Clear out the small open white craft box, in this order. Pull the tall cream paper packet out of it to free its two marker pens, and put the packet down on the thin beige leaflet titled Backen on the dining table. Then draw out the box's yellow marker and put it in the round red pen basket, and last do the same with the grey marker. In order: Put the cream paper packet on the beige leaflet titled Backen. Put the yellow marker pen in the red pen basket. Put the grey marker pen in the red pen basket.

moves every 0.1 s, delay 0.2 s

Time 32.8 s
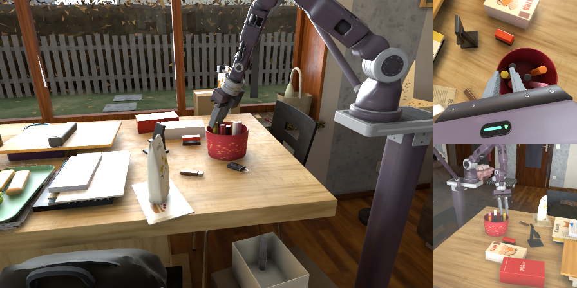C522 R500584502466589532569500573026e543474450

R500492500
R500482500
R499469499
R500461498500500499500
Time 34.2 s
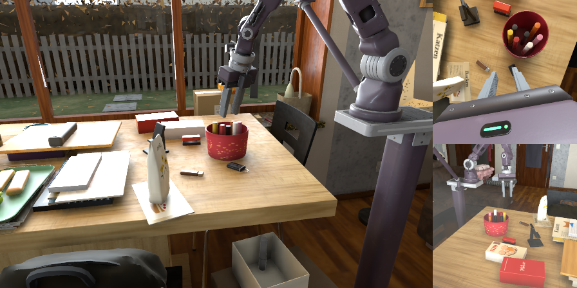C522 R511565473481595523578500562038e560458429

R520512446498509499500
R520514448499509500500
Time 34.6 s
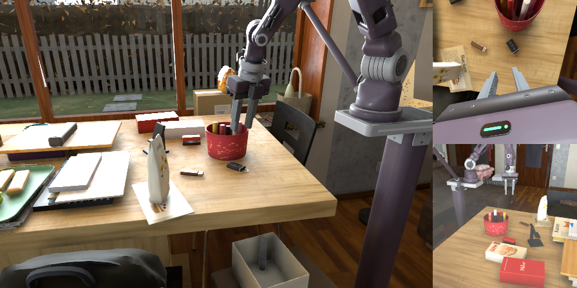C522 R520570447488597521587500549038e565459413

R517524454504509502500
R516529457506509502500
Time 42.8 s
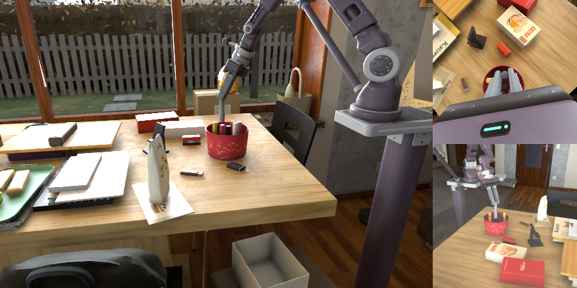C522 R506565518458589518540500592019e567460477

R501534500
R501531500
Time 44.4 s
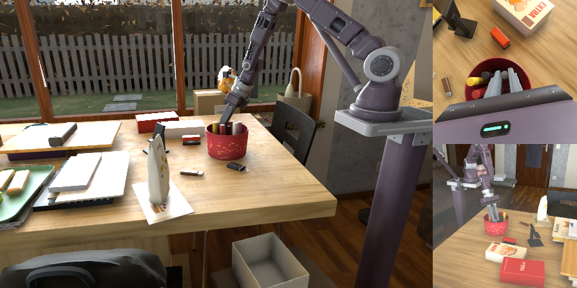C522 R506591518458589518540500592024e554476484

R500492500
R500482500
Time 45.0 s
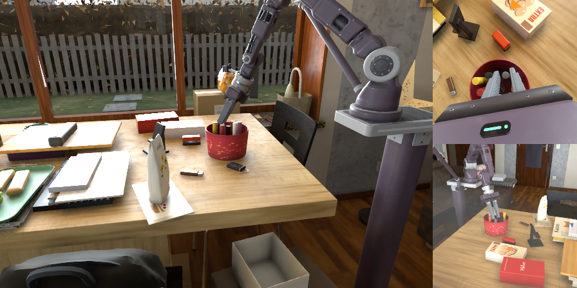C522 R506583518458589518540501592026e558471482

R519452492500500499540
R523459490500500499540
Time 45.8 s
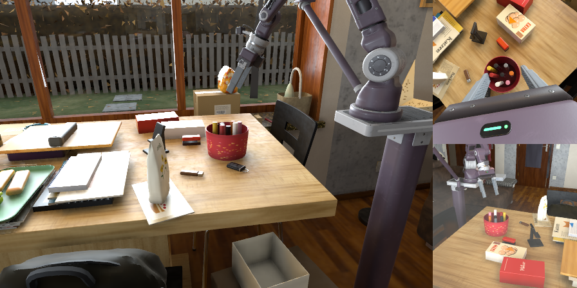C522 R518553513458589518540500592080e579451470

hold
hold
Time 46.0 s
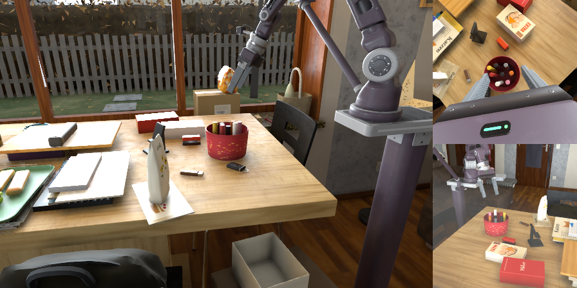C522 R518553513458589518540500592080e579451470

hold
hold
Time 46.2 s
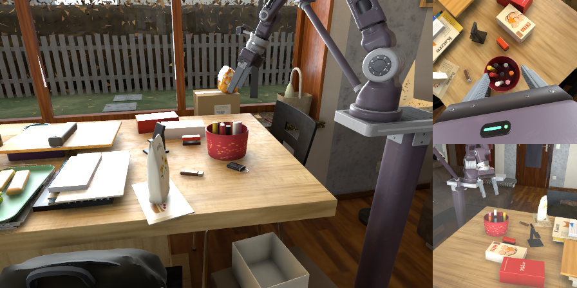C522 R518553513458589518540500592080e579451470

hold
hold
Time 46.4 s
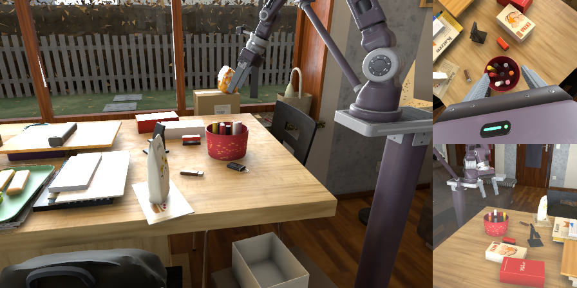C522 R518553513459589518540500592080e579451470

hold
hold
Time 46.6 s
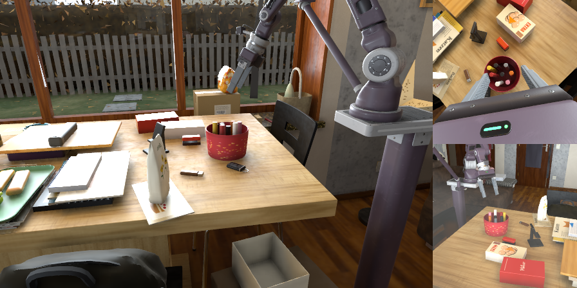C522 R518553513459589518540500592080e579451470

done
